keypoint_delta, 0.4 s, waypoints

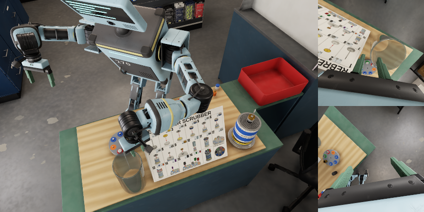R -619 710 743, -7 97 -25, -97 0 26, 110. L -127 805 403, 1 100 1, -85 1 -53, 34. Base. Camera 1084, -4 78 62, 100 5 0

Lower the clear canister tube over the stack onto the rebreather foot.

R500500500 L501512500499499499498500499 B500500500
